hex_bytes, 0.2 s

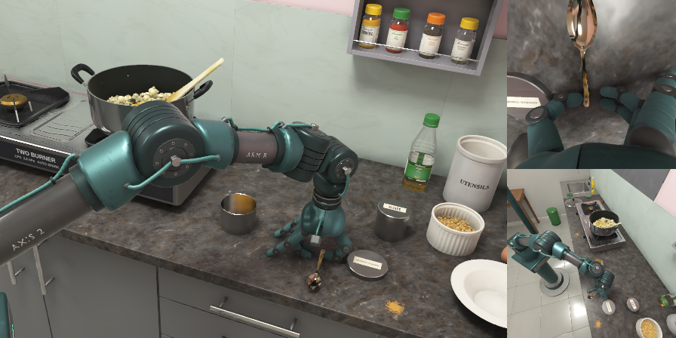R 187 747 860, 0 100 0, -96 0 27, 25, tips 0 -23 128, 35 101 131, 12 20 131, -12 21 131, -35 101 131. Camera 749, 3 53 85, 100 -6 0

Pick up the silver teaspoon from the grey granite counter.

800800800800800800DF480081D8008008008008007E68008007E7800800800800
